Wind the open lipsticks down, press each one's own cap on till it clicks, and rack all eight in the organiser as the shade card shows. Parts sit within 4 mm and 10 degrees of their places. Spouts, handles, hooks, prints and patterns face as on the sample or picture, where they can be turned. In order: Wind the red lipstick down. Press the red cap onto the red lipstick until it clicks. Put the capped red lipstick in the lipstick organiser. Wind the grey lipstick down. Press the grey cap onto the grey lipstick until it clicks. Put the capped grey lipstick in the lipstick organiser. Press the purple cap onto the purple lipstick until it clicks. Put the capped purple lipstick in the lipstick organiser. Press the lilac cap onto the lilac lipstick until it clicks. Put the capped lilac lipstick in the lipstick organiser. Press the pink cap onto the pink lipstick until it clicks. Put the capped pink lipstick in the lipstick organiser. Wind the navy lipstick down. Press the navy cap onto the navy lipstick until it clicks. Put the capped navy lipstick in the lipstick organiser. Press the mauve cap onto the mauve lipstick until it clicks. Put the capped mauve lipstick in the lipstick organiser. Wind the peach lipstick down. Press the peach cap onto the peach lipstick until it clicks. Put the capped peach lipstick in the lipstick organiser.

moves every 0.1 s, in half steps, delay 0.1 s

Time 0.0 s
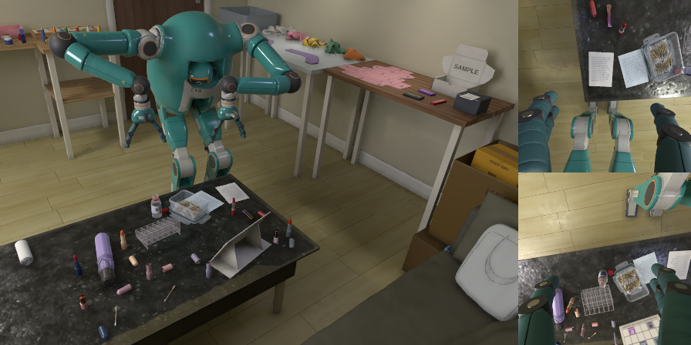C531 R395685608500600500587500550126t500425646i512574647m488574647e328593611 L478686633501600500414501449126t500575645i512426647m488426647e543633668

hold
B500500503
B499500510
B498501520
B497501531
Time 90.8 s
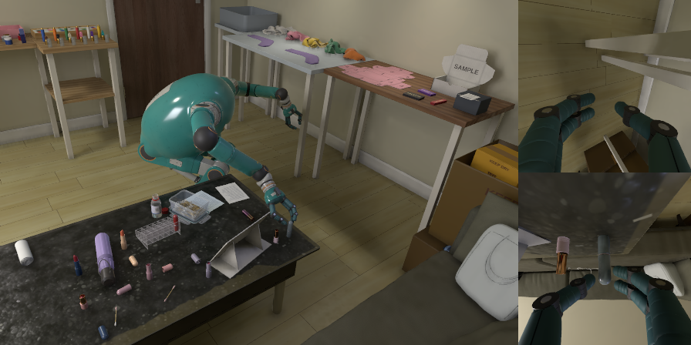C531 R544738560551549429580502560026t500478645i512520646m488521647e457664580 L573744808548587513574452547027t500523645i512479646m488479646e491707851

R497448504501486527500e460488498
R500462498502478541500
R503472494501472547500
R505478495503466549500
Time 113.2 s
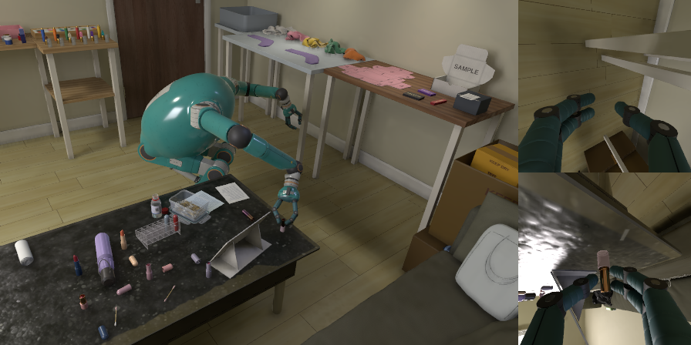C531 R540746566483563424597496474022t500479646i512518647m488518646e491665592 L573744808548587513574452547027t500523645i512479646m488479646e491706851

R503474515
R504466521
R504472519
R502482511500500500500
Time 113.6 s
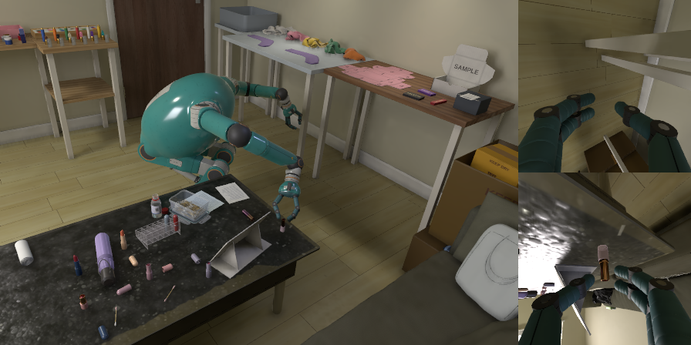C531 R541740569483563424597495475028t500477645i512522647m488521646e491663592 L573744808548587513574452547027t500523645i512479646m488479646e491706851

R501490504
hold
R500500500
hold
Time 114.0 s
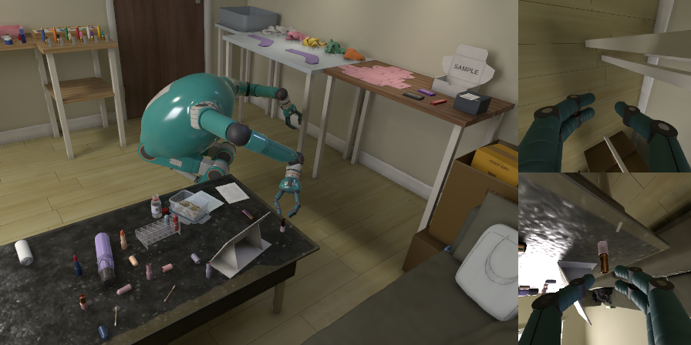C531 R541739570483563424597496475028t500477645i512522647m488521646e491663592 L573744808548587513574452547027t500523645i512479646m488479646e491706851

hold
R500492500e500490502 L500492500e500496498
R500478500e502466509 L498478500e498484498
R500462502500500498500e503444515 L498462500e498470498
R500450502e501434516 L500450500e498460498
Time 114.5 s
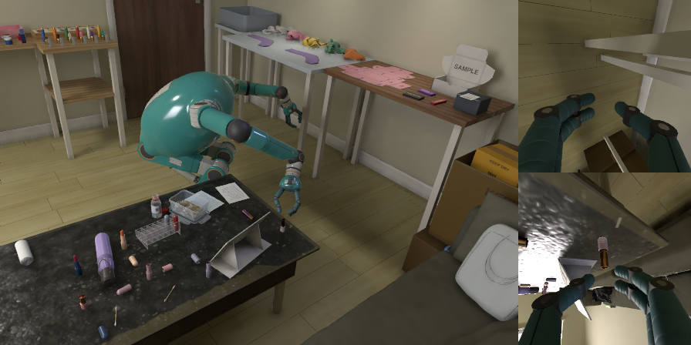C531 R541734570483563424597495475028t500477645i512522647m488521646e491656594 L573739808549586513574452547027t500523645i512479646m488479646e491703851

R500444500e501430518 L500442500e500454498
R500448500e502436519 L500448500500500500500e498454498
R500452500e504438519 L500454500e496456497
R500458500e506442522 L500460500e494458497
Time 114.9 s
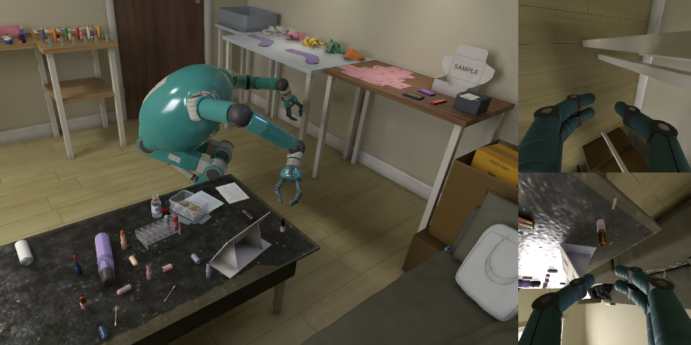C531 R541722570484563424597495475028t500477645i512522647m488521646e491641598 L573727808549586513574451547027t500523645i512479646m488479646e490692850

R500460500e506444522 L500462500e494458497
R500460500e506444522 L502458500e496456497
R502462500e506446523 L500460500e496458497
R502466500e508450524 L500466500e497462495
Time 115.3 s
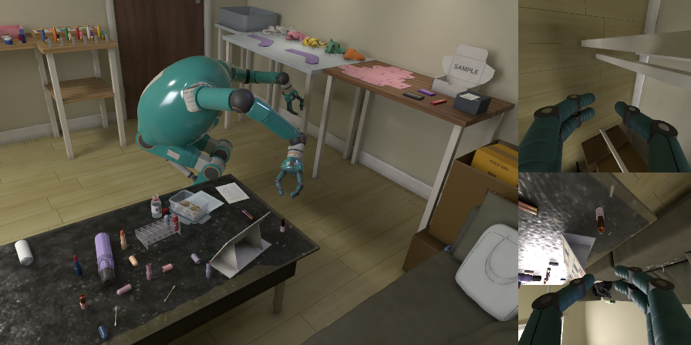C531 R541713570484563424597495475028t500477645i512522647m488521646e493629603 L573718808549586513574451547027t500523645i512479646m488479646e490683849

R500476500e512458525 L500478500e495468495
R500492500e512474521 L500492500e495480495
L500502500
hold
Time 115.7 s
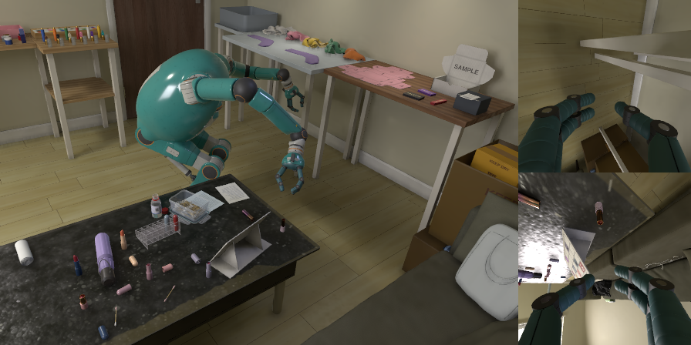C531 R541710570483563424597495475028t500477645i512522647m488521646e495623607 L573716808549586513574452547027t500523645i512479646m488479646e488679848

hold
hold
R496500501502492509500e492504490
R491504504507482518500e484510479
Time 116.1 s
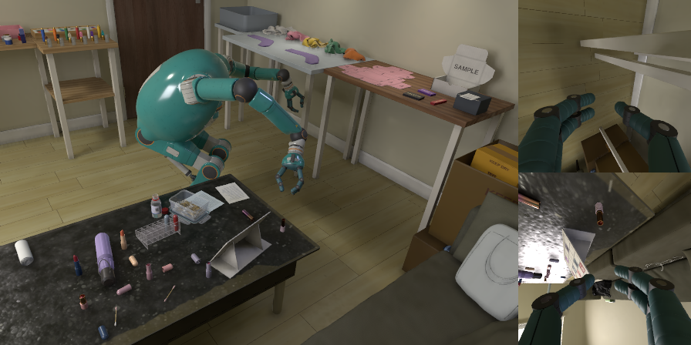C531 R541710570484564425597498477028t500477645i512522647m488521646e494624606 L573716808549586513574451547027t500523645i512479646m488479646e489679848

R485508505514466531500e474512468
R478510506518454544500e469506470
R474514509519446550500e470496476
R473514511521442551500
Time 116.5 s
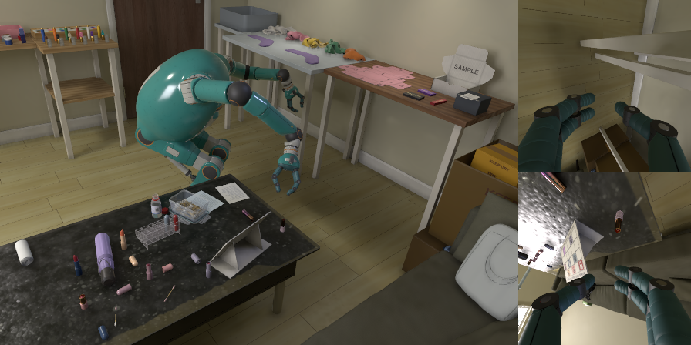C531 R537713572487568428595529510028t500477645i512522647m488521646e488625600 L573716808549586513574451547027t500523645i512479646m488479646e488679848

R471514511521438551500
R471516511519438550500
R473516511517438550500
R474516509515436548500
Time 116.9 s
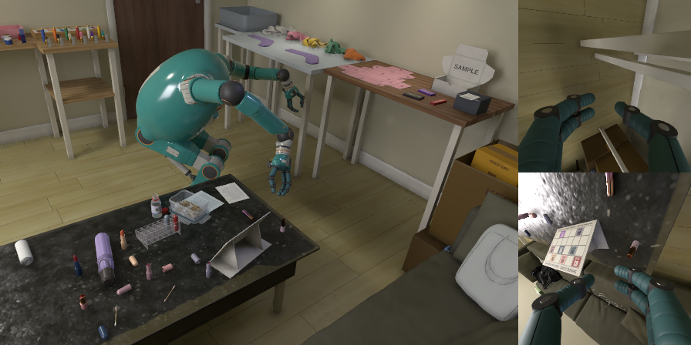C531 R530716575492574433562556555028t500477645i512522647m488521646e482623596 L573716808549586513574451547027t500523645i512479646m488479646e488678848

R472516509515436548500
R471518511514434545500
R472518509512432545500
R472518509512432545500
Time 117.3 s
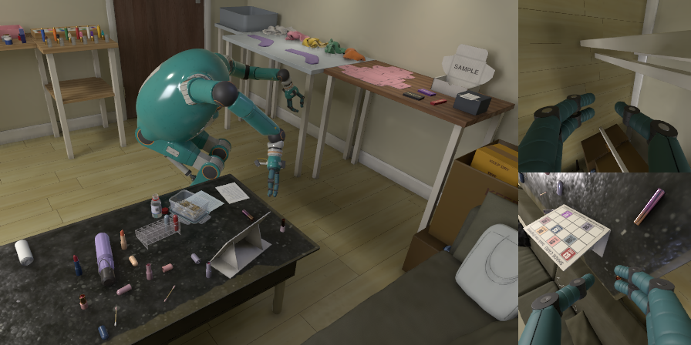C531 R524720577497579438505562578028t500477645i512522647m488521646e475623591 L573716808549586513574451547027t500523645i512479646m488479646e488678848

R471518511512432543500
R473518511510430541500
R472520509509428540500
R472522509507428540500
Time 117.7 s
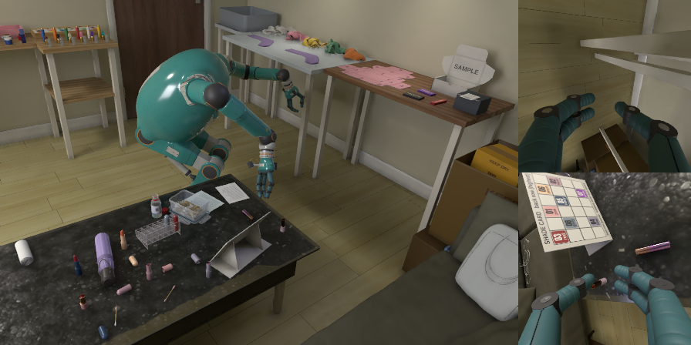C531 R518725580503583445446548570028t500477645i512522647m488521646e467625587 L573716808549586513574451547027t500523645i512479646m488479646e488678848

R472522509505426538500
R471522511505426538500
R471524511505426536500e455526481
R474524509504426533500e451530480
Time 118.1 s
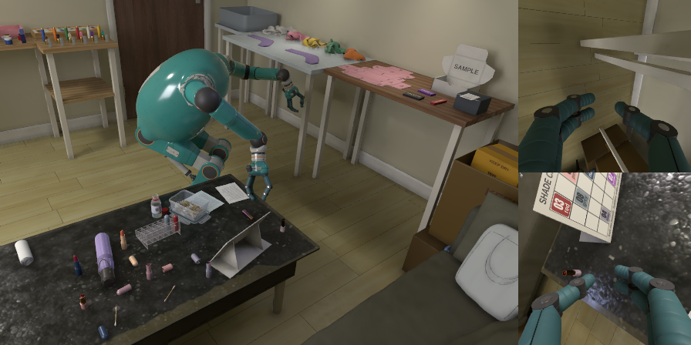C531 R512730582508587451407524529028t500477645i512522647m488521646e459629584 L573716808549586513574451547027t500523645i512479646m488479646e488678848

R472526509502424533500e454530483
R472530509500422533500
R472534509498422530500
R471538511499426526500
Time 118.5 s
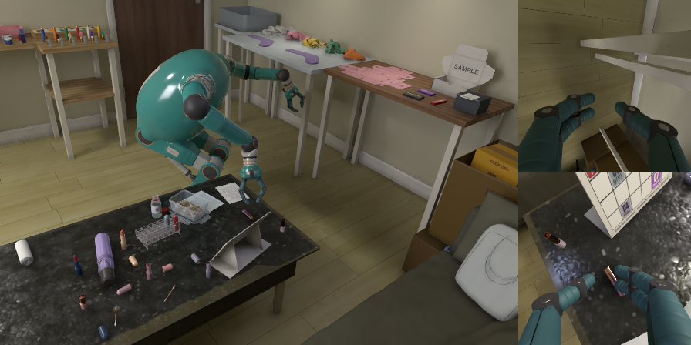C531 R506736584513589457404501472028t500477645i512522647m488521646e450634581 L573716808549586513574451547027t500523645i512479646m488479646e488678848

R478540508498440522500
R485538505497456516500
R493528505498476508500
R498516502500490502500
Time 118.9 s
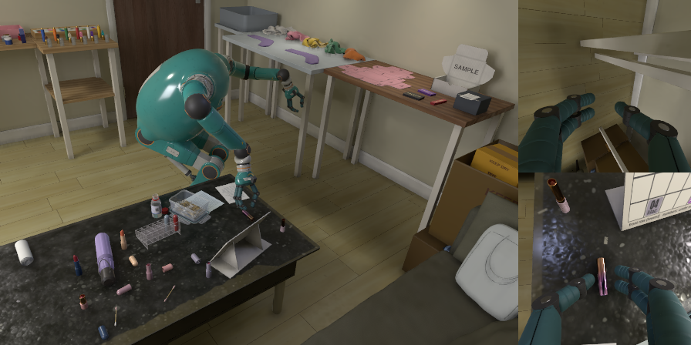C531 R502744586516591461420489441028t500477645i512522647m488521646e455631582 L573716808549586513574451547027t500523645i512479646m488479646e488678848

R500506500
R498502500
hold
R500500500
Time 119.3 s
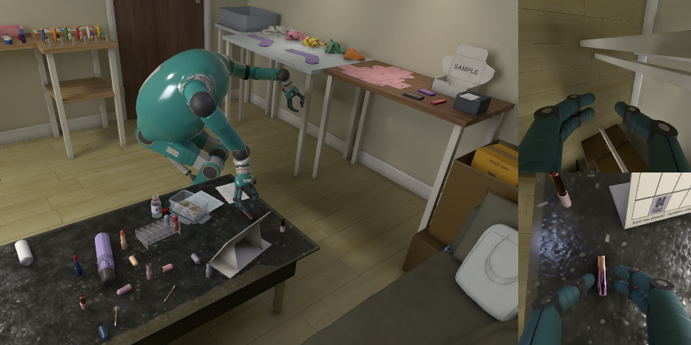C531 R502745586517591461421489440028t500477645i512522647m488521646e457631583 L573716808549586513574451547027t500523645i512479646m488479646e488678848

hold
R500502500
R502514498e537492511
R504528499498500500500e565490521
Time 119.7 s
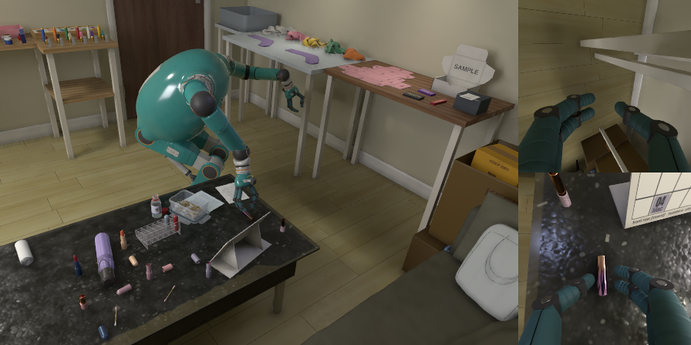C531 R502746586517591462421489440028t500477645i512522647m488521646e461630584 L573716808549586513574451547027t500523645i512479646m488479646e488679848

R504530503e561498522
R502526502e544504515
R500518500e526506511
R500514500
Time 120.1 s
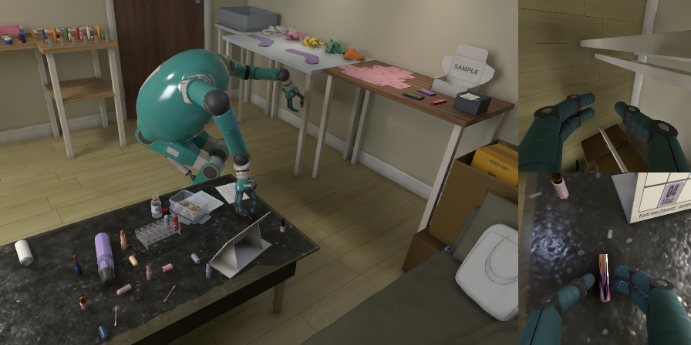C531 R502752586517591461421489440028t500477645i512522647m488521646e471630588 L573715808549586513574451547027t500523645i512479646m488479646e488678848

R500510500
R500506500
hold
Rt500498501
Rt500497501
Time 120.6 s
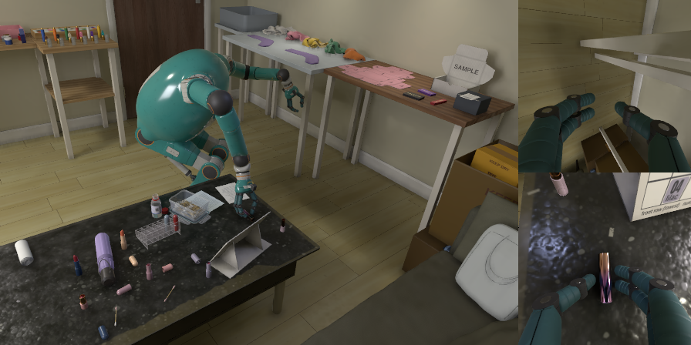C531 R502753587517591461421489440026t500479645i512522647m488522646e473630588 L573716808549586513574451547027t500523645i512479646m488479646e488679848

hold
Rt500502501i500495500m500497501
R498502500t500503501i500494500m500496501
Rt500504500i500494499m500495500
R498502500t500505500i500494500m500494500
Rt500505500i500494500m500494500
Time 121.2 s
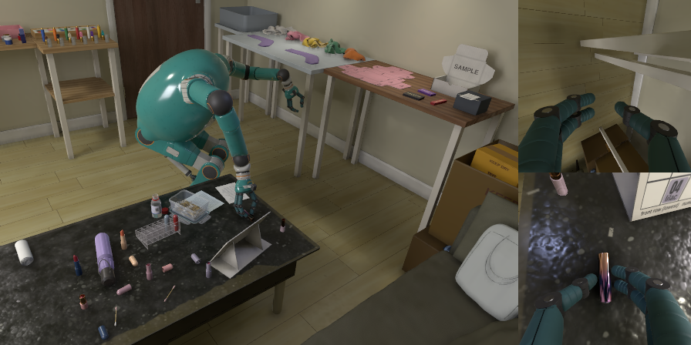C531 R502753587516591461421488440020t500482645i512516647m488520647e472630588 L573716808549586513574451547027t500523645i512479646m488479646e488679848

Rt500505500i500495500m500494500
Rt500505500i500494499m500493499
Rt500499500i500499500
Rt500502499i500498499m500497499
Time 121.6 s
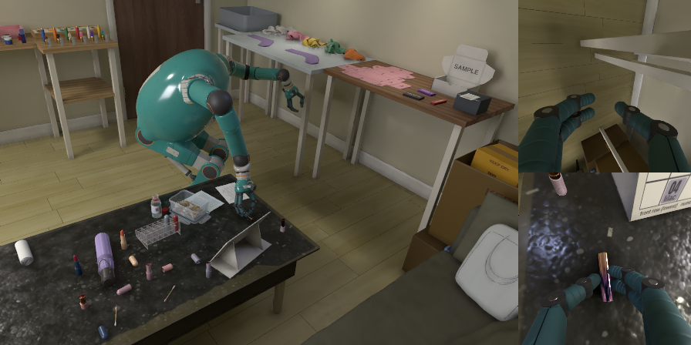C531 R502753587516591461421488440012t500486646i512512647m488517647e472630588 L573716808549586513574451547027t500523645i512479646m488479646e488679848

Rt500506497i500495498m500495498
Rt500508497
Rt500507498
Rt500506498i500495498
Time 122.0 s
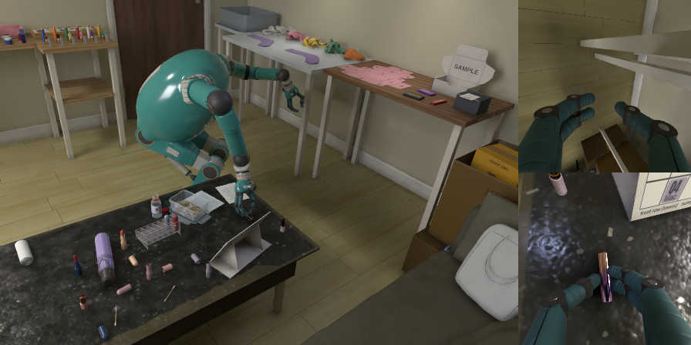C531 R502753587516591461421488440011t500487645i512512647m488517647e472630588 L573716808549586513574451547027t500523645i512479646m488479646e489679848

hold
R500500500
R500496500
R500490500
R500480500
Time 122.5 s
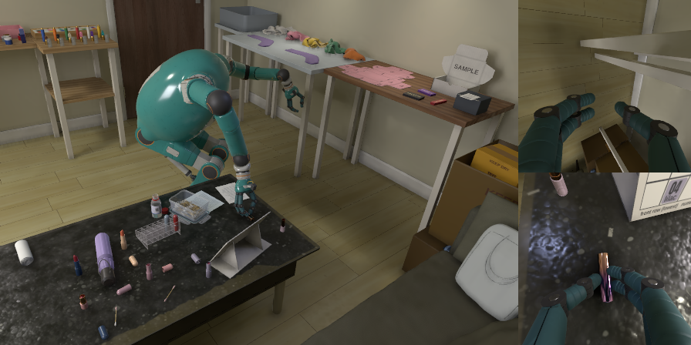C531 R502752587516591461421489440010t500487645i512511646m488517647e471630588 L573716808549586513574451547027t500523645i512479646m488479646e489679848

R500472498500500498500m500495499
R503464494503506496500t500506498m500494499
R507460495505512493500t500507497m500494498e395530463
R516458493509526483500e376560466
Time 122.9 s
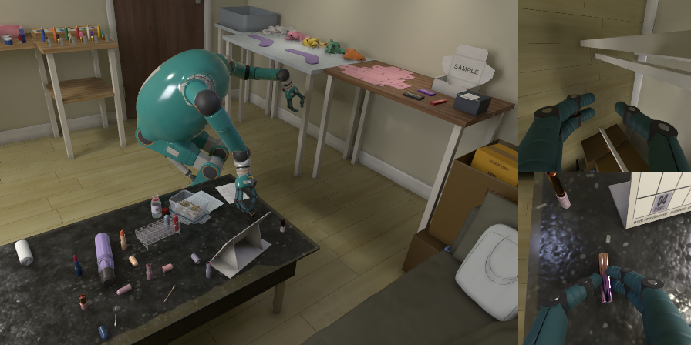C531 R503744586518591462418492444010t500487645i512511646m488516647e455632582 L573716808549586513574451547027t500523645i512479646m488479646e488679848

R523458486514542472500t500508497i500495498m500493498e390568479
R528458479517554465500t500507497m500494498
R535460478520560461500t500506498
R535466476522564459500
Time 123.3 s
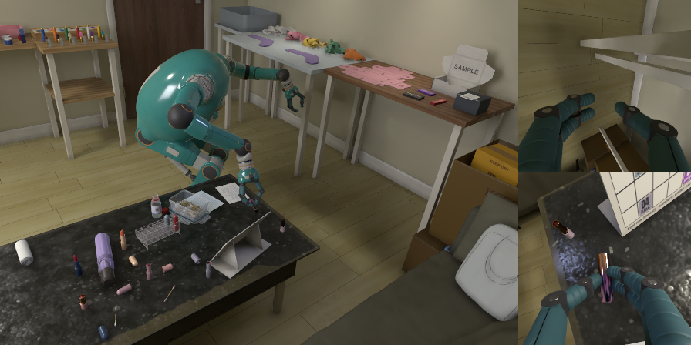C531 R510734581526590464404520480009t500487645i512511646m488516647e434645579 L573716808549586513574451547027t500523645i512479646m488479646e488679848

R535470476526566458500
R537474477528564459500t500508497m500493498
R537476477528562461500t500507497m500494498
R537480477530562461500i500496499e480558508
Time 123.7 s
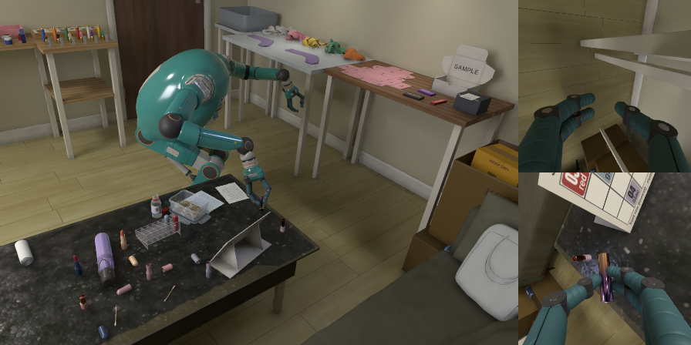C531 R518728576537587467418547533009t500487645i512511646m488516647e427655580 L573716808549586513574451547027t500523645i512479646m488479646e488679848

R537482477534562462500e484564511
R537484477536560462500e489568514
R537486479538560462500i500495498
R537490477540560463500
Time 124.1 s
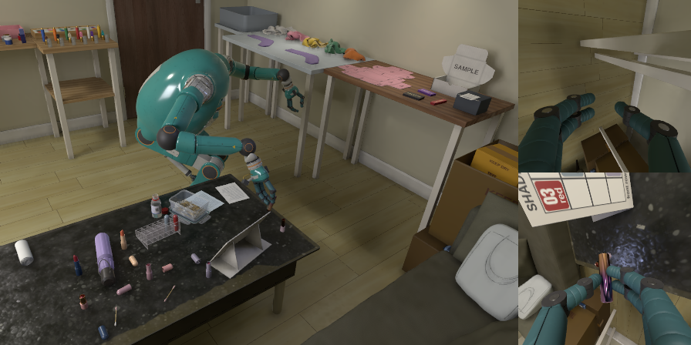C531 R527724571547583470460550576009t500487645i512511647m488516647e425670583 L573716808549586513574451547027t500523645i512479646m488479646e488679848

R537492477542558463500
R535494478544556464500t500508497i500494498m500493498
R535498478543556466500t500507497i500495498e517572528
R537508477545554468500t500506498m500494498e524574533
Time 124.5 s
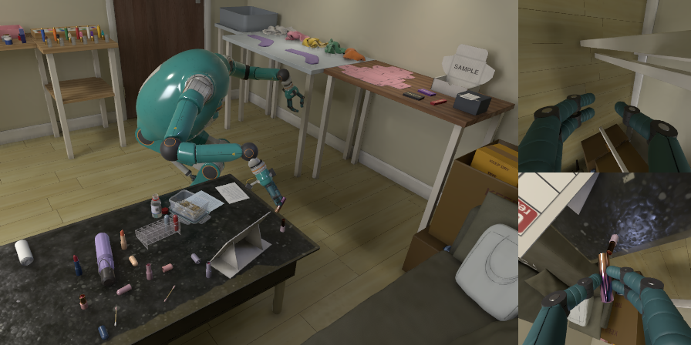C531 R535723565558577473511525596009t500488645i512511646m488516647e428685588 L573716808549586513574451547027t500523645i512479646m488479646e488679848

R535516478545550470500
R523524486533536478500
R514528492519520487500
R507520497507508493500
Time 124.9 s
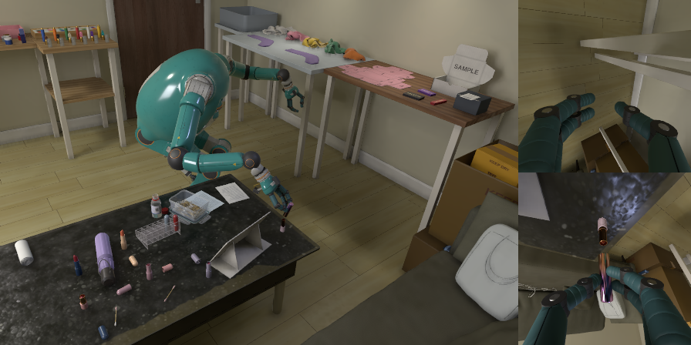C531 R540728562563573475539497592009t500487645i512511646m488516647e432696594 L573716808549586513574451547027t500523645i512479646m488479646e488678848

hold
R498500500
hold
hold
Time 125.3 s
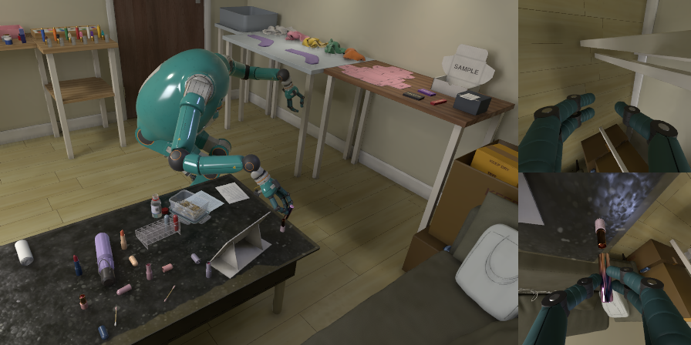C531 R540729562564573475540496592009t500487645i512511646m488516647e432696594 L573716808549586513574451547027t500523645i512479646m488479646e488678848

hold
R498506500502504502500
R496512499503504505500
R496512499501502504500
R496510499
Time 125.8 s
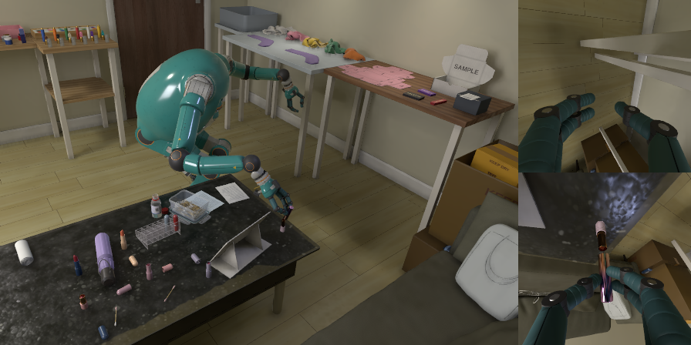C531 R540730562562574475542496591009t500487645i512511646m488516647e432697594 L573716808549586513574451547027t500523645i512479646m488479646e488678848

R496506501
R495504503
R493500505t500507497i500496499
R493500505498500498500
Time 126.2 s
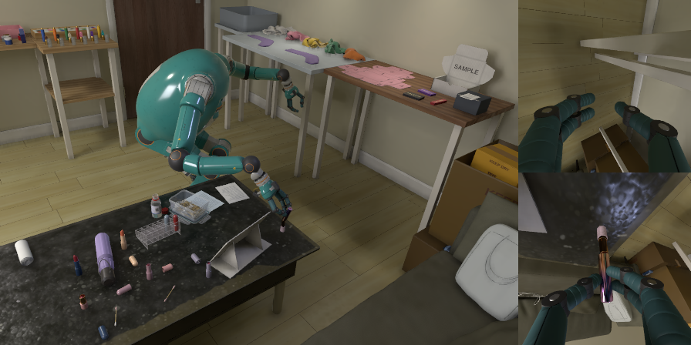C531 R539732562562575475542496591009t500487645i512511646m488516647e431697595 L573716808549586513574451547027t500523645i512479646m488479646e488678848

R495504503498500491500
R495506503494502489500
R493506503492502488500
R495504503494500489500
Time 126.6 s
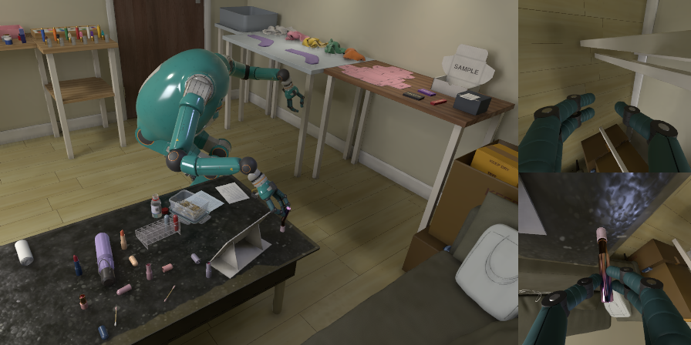C531 R537732563566570472542496591009t500487645i512511647m488516647e427700598 L573716808549586513574451547027t500523645i512479646m488479646e488678848

hold
hold
hold
R498510502494500489500
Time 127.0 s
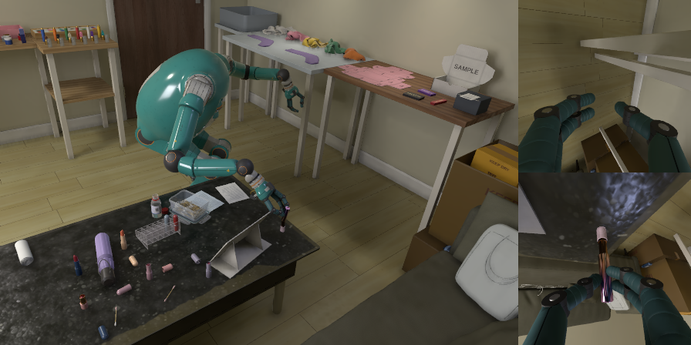C531 R537732563569567471542496591009t500487645i512511647m488516647e426701599 L573716808549586513574451547027t500523645i512479646m488479646e488678848

R493520503488500477500
R491526506488502477500
R493526505489502482500
R497522504492500488500
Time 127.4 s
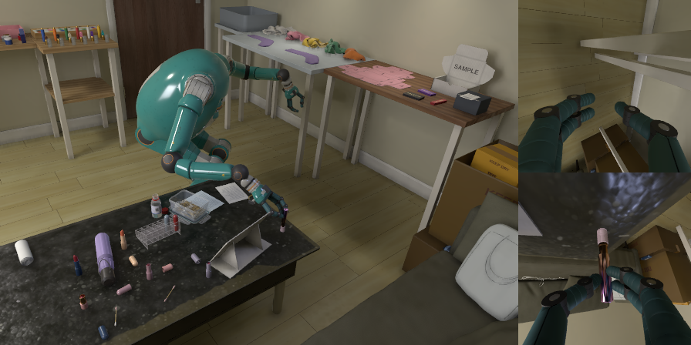C531 R536736564577554466542497591009t500487645i512511647m488516647e421708608 L573716808549586513574451547027t500523645i512479646m488479646e488678848

R498516500
hold
hold
hold
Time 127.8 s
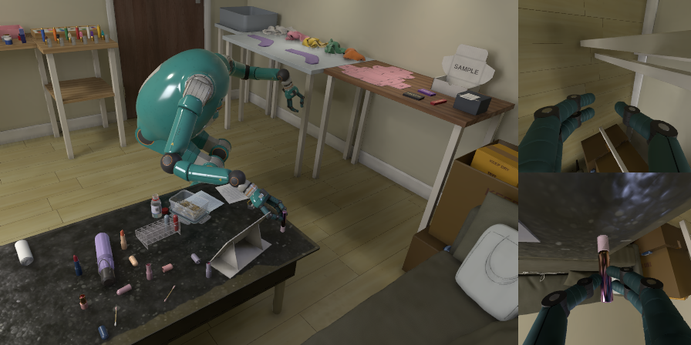C531 R536739564579550465541498591009t500487645i512511647m488516647e420709610 L573716808549586513574451547027t500523645i512479646m488479646e488678848

Rt500503499i500498499m500497499
R500500500t500499500i500499500m500499500
R500498500t500498500i500502500m500501500
Rt500498500i500503500m500503500
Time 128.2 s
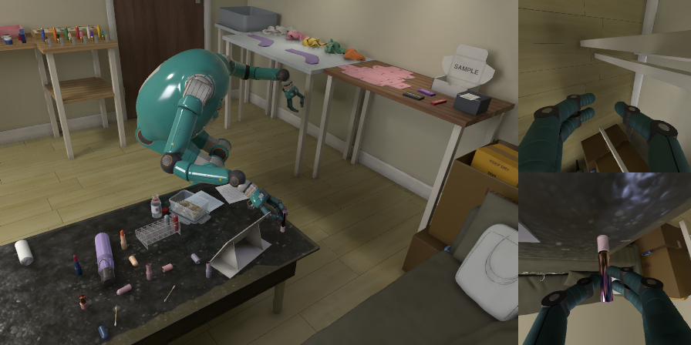C531 R535739564579551465541498591011t500486646i512511647m488517647e420709609 L573716808549586513574451547027t500523645i512479646m488479646e488678848

Rt500497500i500505500m500504500
R500498500t500492500i500510500m500507500
R498490502m500504500e499504506
R495478503m500501500e496500501
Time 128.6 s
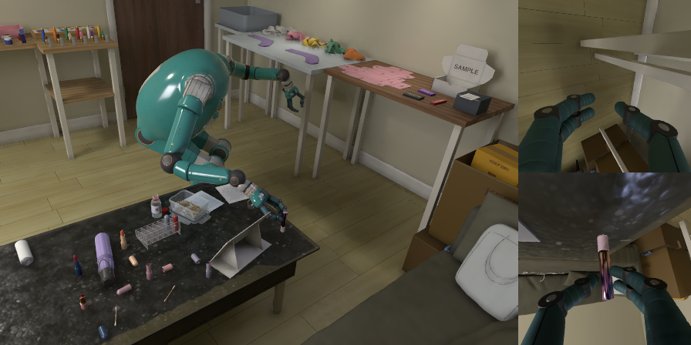C531 R535738564579551465541498591023t500480646i512518647m488522647e420709610 L573716808549586513574451547027t500523645i512479646m488479646e488678848

R493454505499498506500e491482482
R491434502497494514500e494460458
R498434500498488532500e515428423
R507448497496480552500e546398401
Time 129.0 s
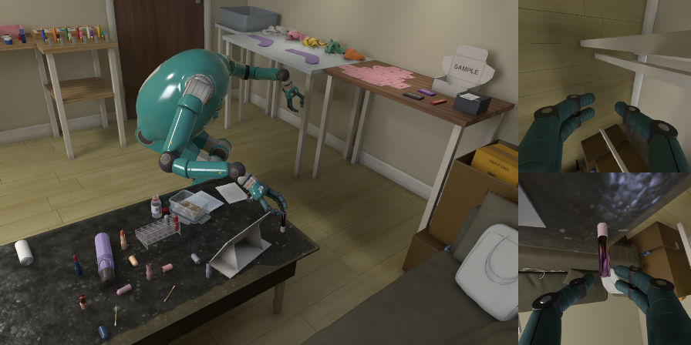C531 R534728565575557467539503592028t500477646i512522647m488522647e420701601 L573716808549586513574451547027t500523645i512479646m488479646e488679848

R515460495498472563500e572380402
R515472495502466565500
R516482493504462566500
R516490493508460565500
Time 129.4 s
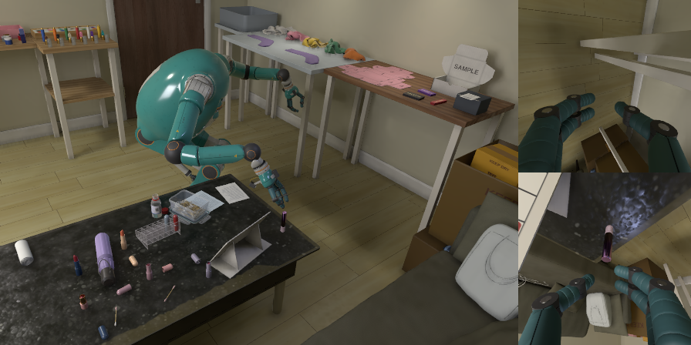C531 R536721564547586480513516598028t500477646i512522647m488522647e439675583 L573716808549586513574451547027t500523645i512479646m488479646e488678848

R514496492510466553500
R512502492510472541500
R509514494510474534500
R509520496509478528500
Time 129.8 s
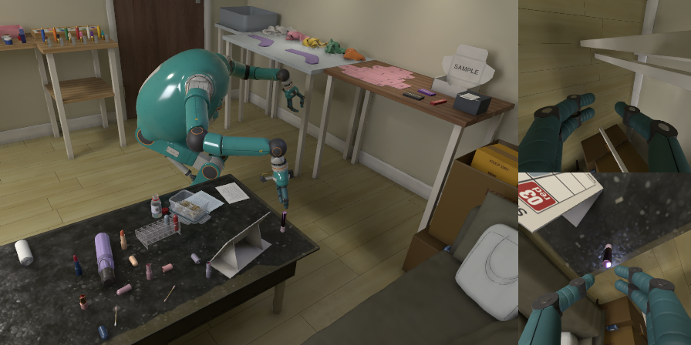C531 R538721562514599494484508598028t500477646i512522647m488522647e460665582 L573716808549586513574451547027t500523645i512479646m488479646e488678848

R506528499508484520500
R504528499504490511500
R502520500501496506500
hold
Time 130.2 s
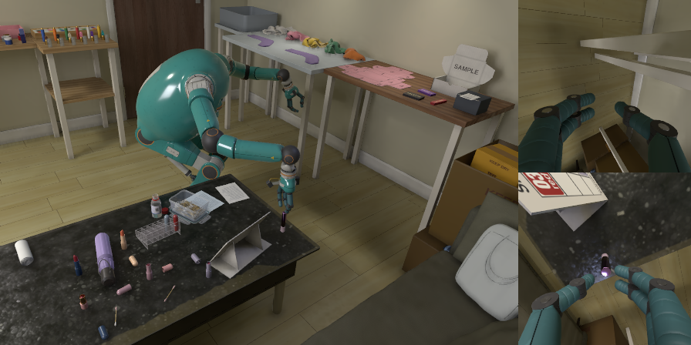C531 R539727561500600500474500596028t500477646i512522647m488522647e468668585 L573716808549586513574451547027t500523645i512479646m488479646e488678848

hold
hold
R502512498500500498500
R504522499
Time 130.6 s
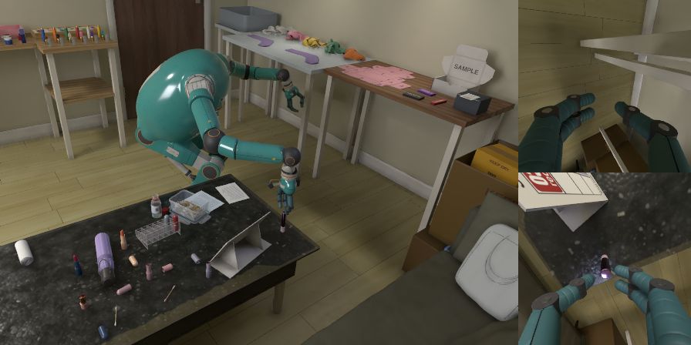C531 R539728562500600500474500596028t500477646i512522647m488522647e468669585 L573716808549586513574451547027t500523645i512479646m488479646e488678848

R502526500
R502520500
R500518500
R500514500
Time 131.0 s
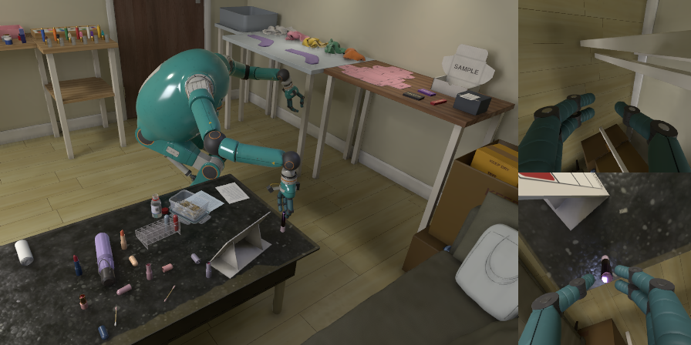C531 R539733561500600500474500596028t500477646i512522647m488522647e469671586 L573716808549586513574451547027t500523645i512479646m488479646e488678848

R500508500
R500504500
hold
hold
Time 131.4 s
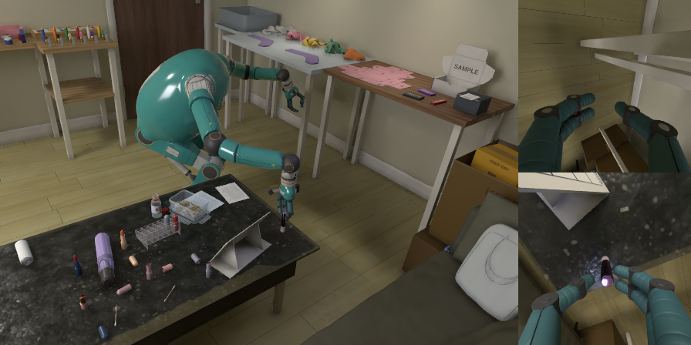C531 R539734561500600500474500596028t500477646i512522647m488522647e469672586 L573716808549586513574451547027t500523645i512479646m488479646e488678848

hold
R500498500t500505500i500494500m500494500
hold
Rt500505500i500494500m500494500
R500502500t500505500i500494500m500494500
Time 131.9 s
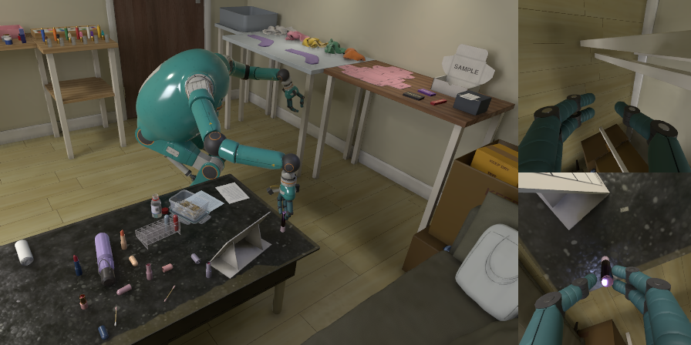C531 R539734561500600500474500596018t500482646i512517647m488517647e469672586 L573716808549586513574451547027t500523645i512479646m488479646e488678848

Rt500505500i500494500m500494500
Rt500505500i500494500m500494500
Rt500501500i500499500m500494500
Rt500501499i500498499m500498499
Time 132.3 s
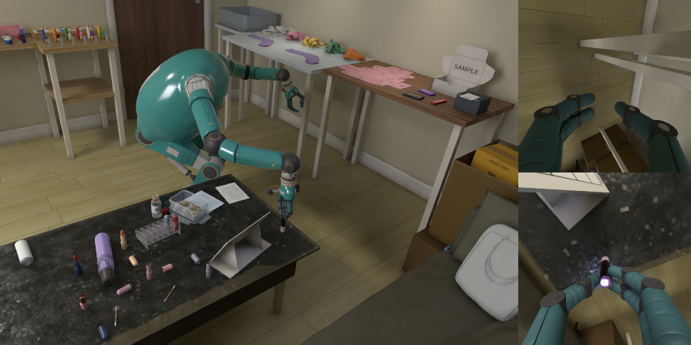C531 R539734561500600500474500596010t500485646i512513648m488511648e469672586 L573716808549586513574451547027t500523645i512479646m488479646e488678848

Rt500512495i500490496m500492496
Rt500522489i500483492m500485492
R500504500i500483492
R500508500t500519491m500487494
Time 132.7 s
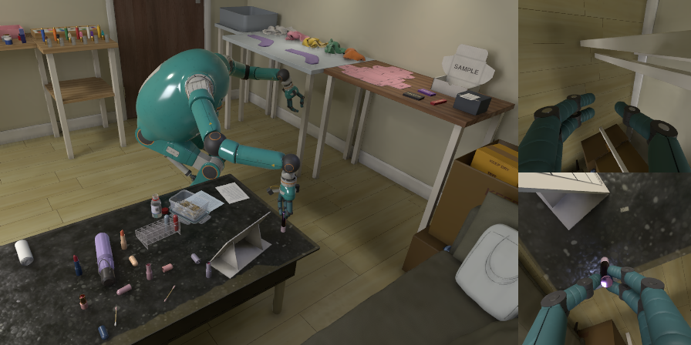C531 R539735561500600500474500596005t500488645i512512647m488508646e469672586 L573716808549586513574451547027t500523645i512479646m488479646e488678848

R500510500t500518491i500482492
R500516500t500520489i500480491m500485493
R500520500t500523488i500478490m500483492
R500524500t500525486i500476488m500482491
